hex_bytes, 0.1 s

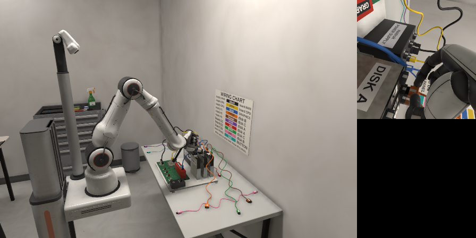R 147 626 1371, 84 45 29, -30 -5 95, 6, tips 24 47 154, 28 85 157, 9 64 89, -14 61 80, -31 60 72. Base. Camera 814, 0 29 96, 100 1 0

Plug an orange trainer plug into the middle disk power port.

80C8027FE800800800FFF800800800800800800800800800800800800800800800800800800
